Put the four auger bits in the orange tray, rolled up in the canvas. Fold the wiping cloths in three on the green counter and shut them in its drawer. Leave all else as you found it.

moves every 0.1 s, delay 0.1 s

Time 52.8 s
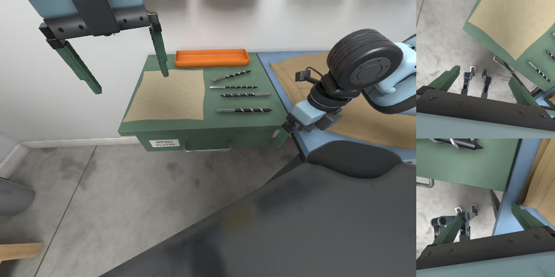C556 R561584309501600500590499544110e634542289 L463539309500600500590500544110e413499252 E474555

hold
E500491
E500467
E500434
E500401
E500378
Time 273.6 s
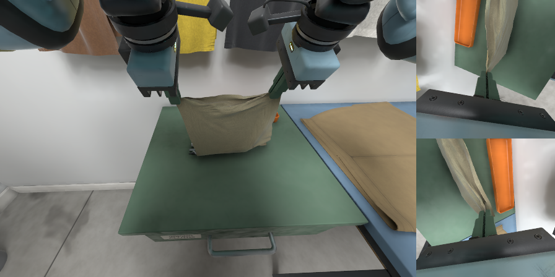C545 R539539328499591542497458590002e606516279 L481538317499591542502542409002e408506282 E500545

R500496503 L500499501
hold
hold
hold
R500501489498501500500 L499501491498500500500
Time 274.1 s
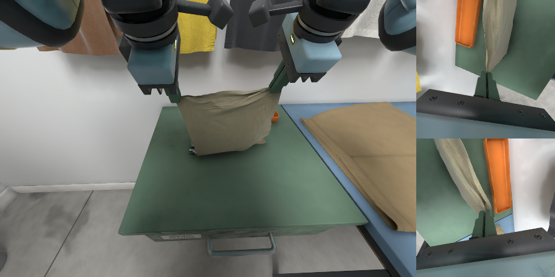C545 R539538329499590543497457590002e605515279 L481538317499591542502542409002e408506282 E500545

R500503479495501500500 L499502482496501500500
R499504475494500500500 L499504478495501500500
R499507474494500500500 L499506477494500500500
R500509473494500500500 L499508476494500500500
R500510472494500500500 L500509475494500499500
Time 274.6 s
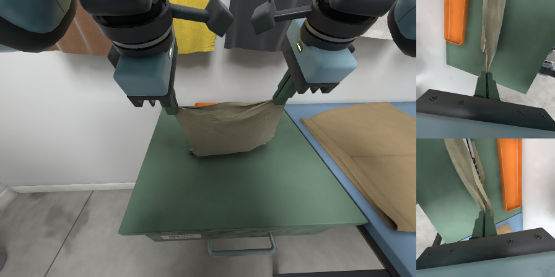C545 R539541316499594534498466594002e607516278 L481540306499594534501534406002e407507282 E500545

R500513471493500499500e504500497 L500511473493500499500e497501499
R500516470491500499500 L499514471491500500500e498502500
R500519470490500500500 L499518470490500500500e498506502
R500522470489500500500 L499522470489500500500e498509503
R500525471489500500500 L499524471489500500500
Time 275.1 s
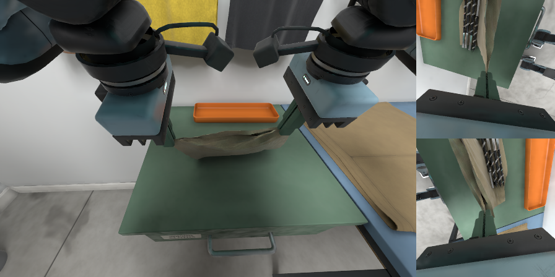C545 R538549302499598520498480598002e609517277 L481548292500598520502520402002e405509282 E500545

R500526473490500499500 L499526473489500500500
R499526476491500500500 L500527476490500500500
R499528478492500500500 L500528478491500500500
R500529480493500500500 L500529479492500500500
R500529482494500500500 L500530481492500500500
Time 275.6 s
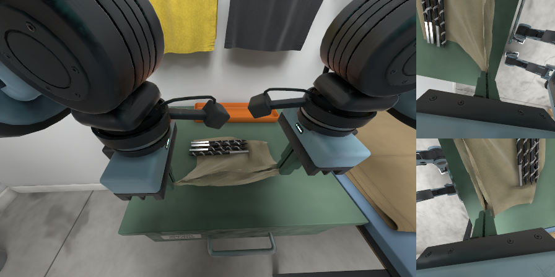C545 R538565287500600503498497600002e612526278 L481563277500600501502501400002e405518285 E500545

R499528485494500500500e503513501 L500530484492500500500e499518505
R499526488494500500500e502512501 L500528488493500500500e499515504
R500522492e502511500 L500523492496500500500
R500520494 L500520494
R500517495 L500518495
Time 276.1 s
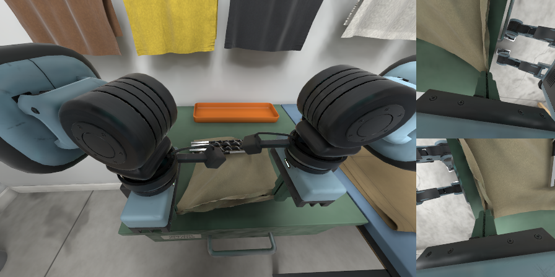C545 R538578281500600495498505600002e613533278 L481578271500600492502492400002e404526287 E500545

R500516496 L500517496
R500514497499500500500 L500515498
R500512498 L500513498
R500506499 L500508499
R500502500
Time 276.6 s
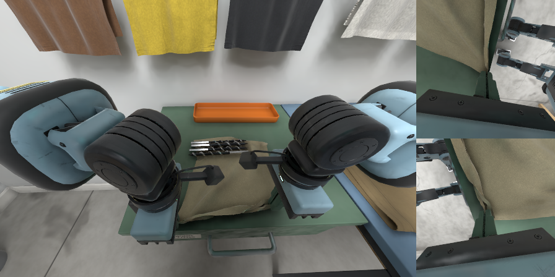C545 R538585280500600494498506600002e613537278 L481585270500600492502492400002e405531288 E500545

hold
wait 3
R500501500500500500510
R500502500500500500517
hold
R500501500501500500509
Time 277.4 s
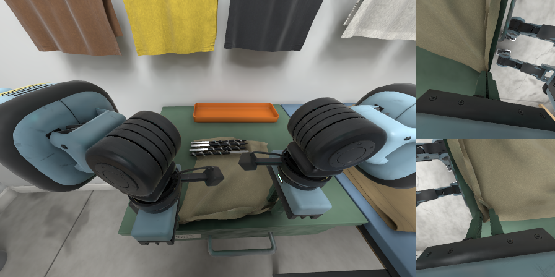C545 R538585280500600494498506600019e613537278 L481585270500600492502492400002e405531288 E500545

hold
R500499501
R500495502501500500500
R499490503502500500500
R498485503502500500500
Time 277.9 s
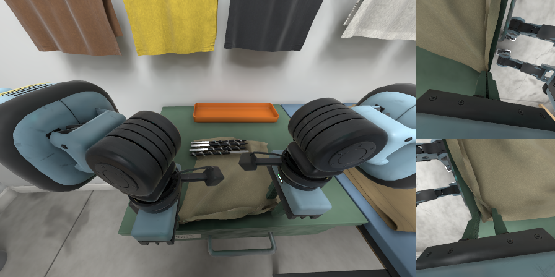C545 R538585280500600496498504600028e613536278 L481585270500600492502492400002e405531288 E500545

R497482505502500500500
R497482507502500500500
R496485508502500500500
R493490510
R490494513501499500500e489492506
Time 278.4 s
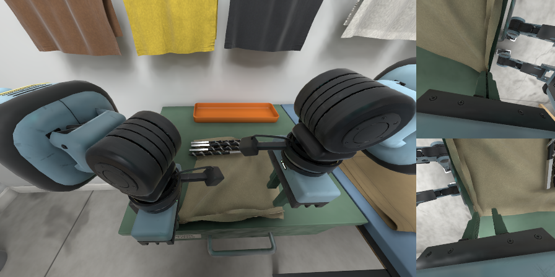C545 R536575284500600500498500600028e610531280 L481585270500600492502492400002e405531288 E500545

R486496518
R481496522500499500500 L500500500499500499500
R478497525
R476497527500499500500 L500500500
R476498528
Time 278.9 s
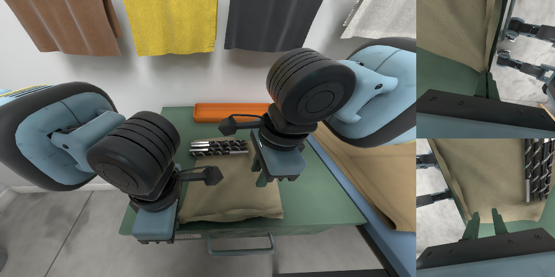C545 R528574294500600500497500600028e602530285 L481585270501600491502491400002e404531288 E500545

R476498528500499500500
R476498528
R478499526500499501503
R481499523
R485499521
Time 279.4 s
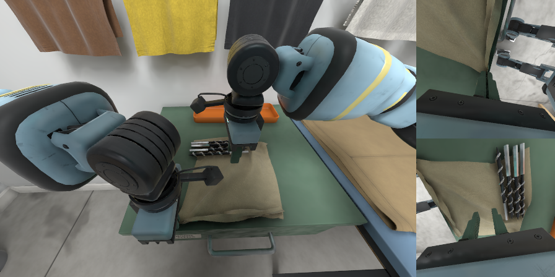C545 R515573310500600500495500600031e586530292 L481585270501600491502491400002e404531288 E500545

R488501517
R490503515
R492505513e491498502
R494507512e492500502
R495508510
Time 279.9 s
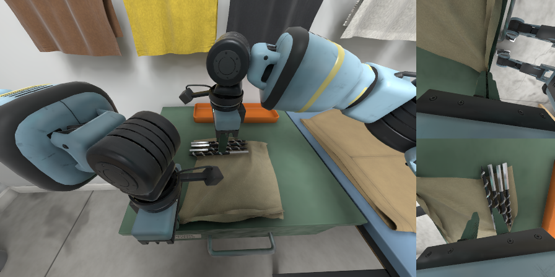C545 R509574318500600500495500600031e580530293 L481585270501600491502491400002e404531288 E500545

R496507509
R498505505
hold
hold
R500501500500500500511
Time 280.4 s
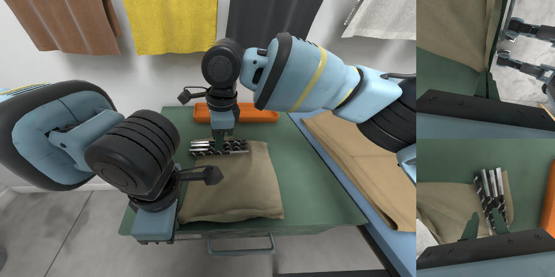C545 R508576321500600500495500600031e578531294 L481585270501600491502491400002e404531288 E500545

R500501502
R500502504
R500502505
R500503505500499500512
R500503505
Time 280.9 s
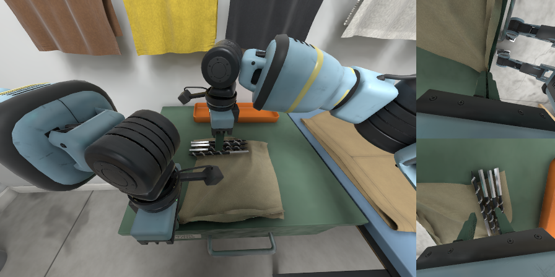C545 R508577323500600500495500600049e577531294 L481585270501600491502491400002e404531288 E500545

R500503505
R500502505
R501502505500500500512
R501503505
R500504505
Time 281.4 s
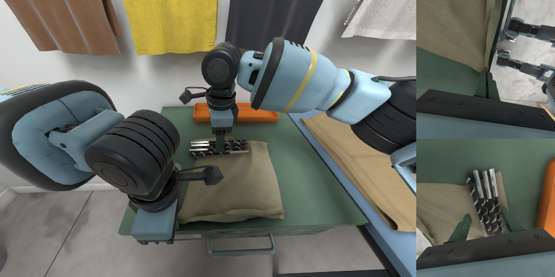C545 R508579326500600500494500600066e576533294 L481585270501600491502491400002e404531288 E500545

R500504504500500500512
R500504504
R500505503
R500506501
R500506500
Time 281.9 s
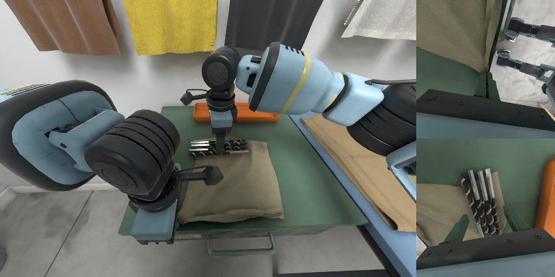C545 R508581328500600500494500600078e576534294 L481585270501600491502491400002e404531288 E500545

R500505500
R500505500
R500506500
R500506500
R500506500
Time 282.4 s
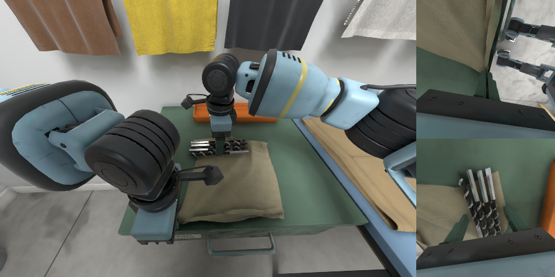C545 R508585328500600500494500600078e576536294 L481585270501600491502491400002e404531288 E500545

R500506500
R500506500
R500505500
R500503500
hold
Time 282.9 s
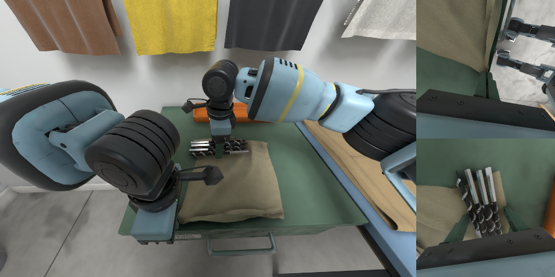C545 R508587328500600500494500600078e576537294 L481585270501600491502491400002e404531288 E500545

hold
R500500500500500500495
R500500500500500500491
hold
R500500500500501500495
hold
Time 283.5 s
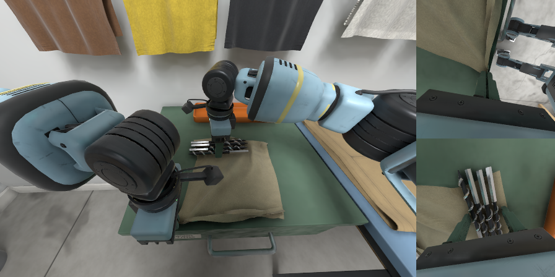C545 R508587328500600500494500600069e576537295 L481585270501600491502491400002e404531288 E500545

hold
hold
R501500498
R502500495
R502500493
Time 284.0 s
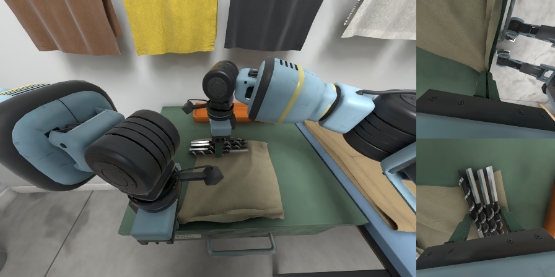C545 R509587327500600500495500600064e577537294 L481585270501600491502491400002e404531288 E500545

R503499493e505497499
R503499493e504495499
R502500493
R502500493500501500500
R503500493
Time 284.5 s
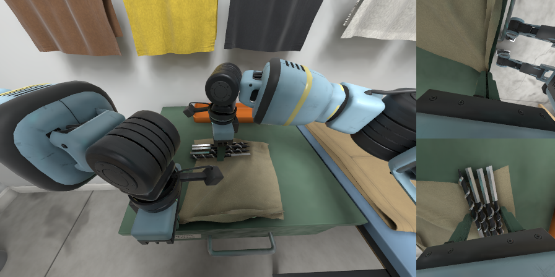C545 R510588323500600500495500600064e580537294 L481585270501600491502491400002e404531288 E500545

R503500494
R503500494
R502500496
hold
hold
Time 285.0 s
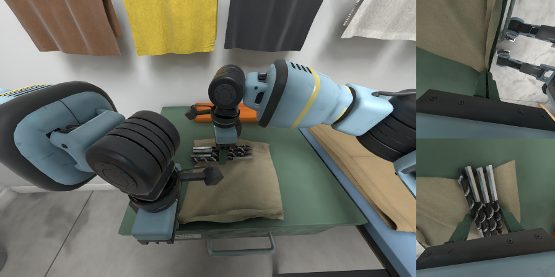C545 R511587321500600500495500600064e581537293 L481585270501600491502491400002e404531288 E500545

R501500496499501500500
R503500492
R503500491500501500500
R503500491
R503500491500501500500
R504500491
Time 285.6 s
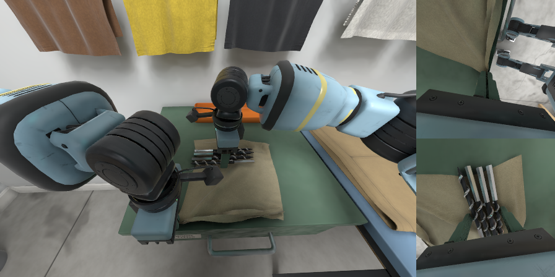C545 R512588317500600500497500600064e584537293 L481585270501600491502491400002e404531288 E500545

R504500491500501500500
R503500491
R503500491500501500500
R503500491
R503500491
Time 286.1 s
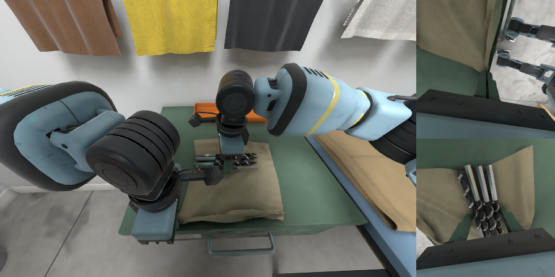C545 R514588312500600500499500600064e587537292 L481585270501600491502491400002e404531288 E500545

R503500491499501499500
R503500491
R503500491500501500500
R503500491
R503500491500501500500
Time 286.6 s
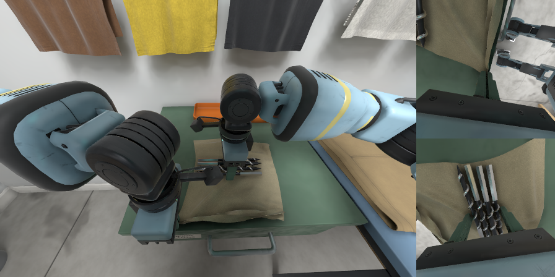C545 R515588307500600500500500600064e589537291 L481585270501600491502491400002e404531288 E500545

R503500491
R503500491500501500500e506496498
R503500491
R503499492
R504500492500501500500
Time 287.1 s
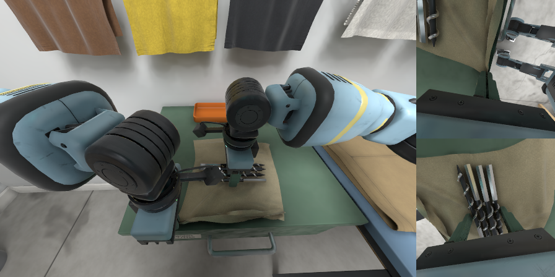C545 R517587302500600500502500600064e592536290 L481585270501600491502491400002e404531288 E500545

R504500491
R503500491
R502500492
R502500495499501500500
R501500498
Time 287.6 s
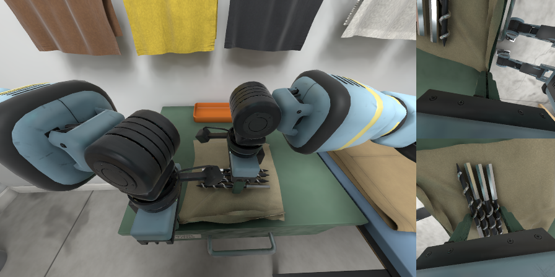C545 R518587298500600500503500600064e594536290 L481585270501600491502491400002e404531288 E500545

hold
hold
R500500499501500500505
R500500499501499500510
R500500500
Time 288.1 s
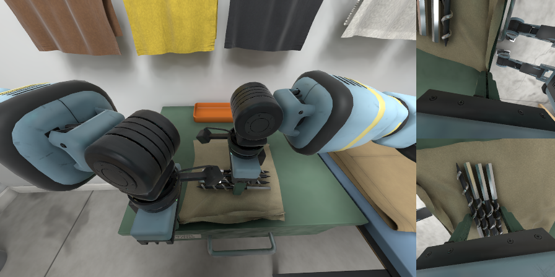C545 R519587297500600500503500600072e594536289 L481585270501600491502491400002e404531288 E500545

hold
R500497500
R501493500
R501488500
R501486500
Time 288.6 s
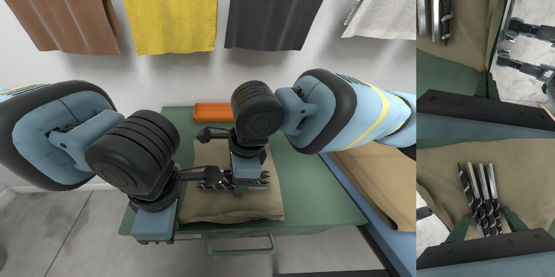C545 R519585297500600500503500600074e594535289 L481585270501600491502491400002e404531288 E500545

R501486499
R503487499500500499491
R507488497
R511490495499500500488
R518491491498499500500
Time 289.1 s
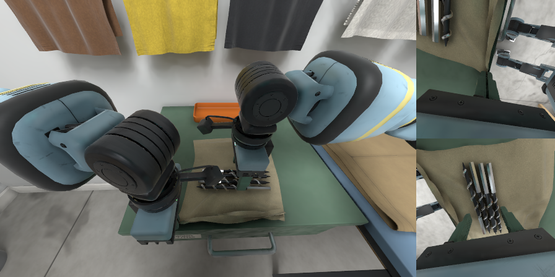C545 R520578297500600500503500600065e595532289 L481585270501600491502491400002e404531288 E500545

R523491489498499500492
R527492487498499500500e524496486
R528494485498500499491e527495484
R526496485498500499500
R523497487498499500497
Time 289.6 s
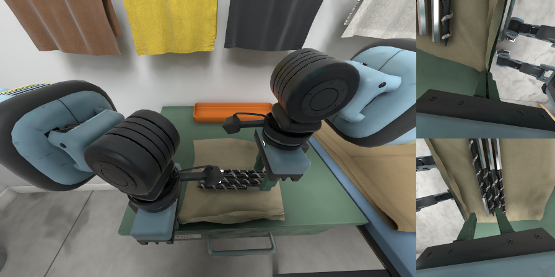C545 R534574289500600496502504600040e609530281 L481585270501600491502491400002e404531288 E500545

R519499489498499500500
R516500490498500500497
R514502490
R512503491498500499496
R511504491
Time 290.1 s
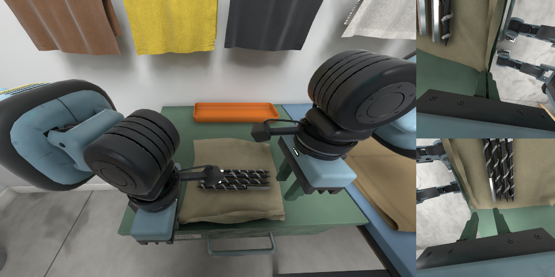C545 R543574283500600494501506600029e617532275 L481584270501600491502491400002e404531288 E500545

R509505492498500500500
R505503495
hold
R500500500
hold
R499501500
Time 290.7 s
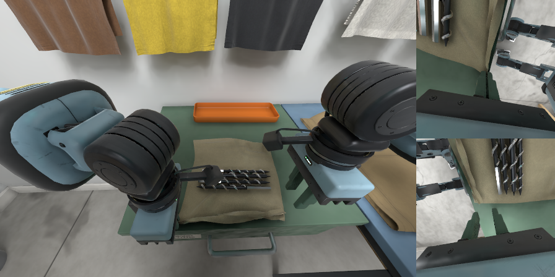C545 R546575281500600491501509600030e620533272 L481584270501600491502491400002e404531288 E500545

R495505497501498500500
R490508494502496500497
R489510493502496500500
R490510494502496501500
R492510495502495501500
